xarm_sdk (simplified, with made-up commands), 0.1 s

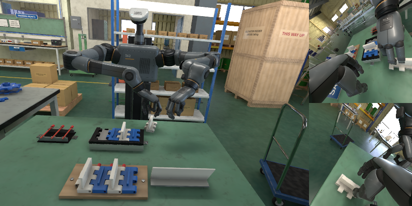R 490 98 91, 0 3 -100, 22 98 3, 39, tips 17 19 123, 26 74 125, 6 75 125, -13 40 66. L 602 205 140, -1 0 -100, -58 82 0, 29, tips 17 -24 123, 26 -70 125, 6 -69 125, -13 -40 66. Base. Camera 1299 59 458, -93 6 -36, 4 100 8
right.set_servo_cartesian([490.4, 98.3, 90.5, 178.3, -0.1, 167.5])
right.set_gripper_position(344)
right.move_thumb(17.0, 18.9, 123.1)
right.move_index(26.0, 74.0, 124.7)
right.move_middle(5.6, 74.5, 124.8)
right.move_ring(-13.1, 40.2, 66.2)
left.set_servo_cartesian([601.6, 204.8, 140.5, 179.8, -0.3, -144.6])
left.set_gripper_position(260)
left.move_thumb(17.1, -23.6, 123.4)
left.move_index(25.6, -69.5, 124.8)
left.move_middle(5.6, -69.3, 124.6)
left.move_ring(-13.1, -40.1, 66.5)
base.move(0.0, 0.0, 0.0)

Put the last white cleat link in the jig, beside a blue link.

right.set_servo_cartesian([487.8, 104.3, 86.0, 178.0, 0.1, 167.0])
right.set_gripper_position(341)
right.move_thumb(17.1, 18.6, 123.1)
right.move_index(25.6, 74.1, 124.6)
right.move_middle(5.6, 74.6, 124.8)
right.move_ring(-13.4, 40.8, 65.6)
left.set_servo_cartesian([601.6, 208.3, 140.3, 179.7, 0.0, -144.4])
left.set_gripper_position(261)
left.move_thumb(17.1, -23.4, 124.1)
left.move_index(26.1, -70.4, 124.7)
left.move_middle(5.6, -69.4, 124.7)
left.move_ring(-13.2, -40.1, 65.9)
